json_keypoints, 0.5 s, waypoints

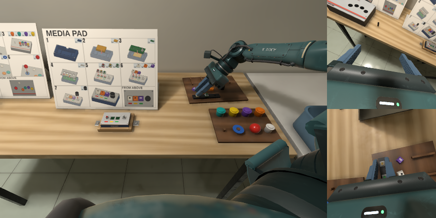R 485 -423 42, 24 54 -81, 91 -41 -1, 20. L 415 377 208, 74 -19 -64, -25 -97 -1, 110. Base. Head -29 45. Camera 101 -39 457, 62 -34 -71, -48 -88 0
{"right": {"points": [456.7, -487.9, 138.6, 466.9, -414.5, 42.1, 503.3, -430.8, 41.7]}, "left": {"points": [326.0, 400.2, 284.9, 398.9, 314.5, 207.5, 431.8, 440.2, 208.5]}, "base": [0.0, 0.0, 0.000], "head": [-0.504, 0.786]}

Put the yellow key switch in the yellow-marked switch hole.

{"right": {"points": [456.9, -485.8, 131.5, 468.0, -412.6, 35.0, 504.1, -429.2, 34.7]}, "left": {"points": [326.1, 400.8, 284.8, 398.3, 314.5, 207.6, 432.2, 440.0, 208.5]}, "base": [-0.5, -0.1, 0.000]}
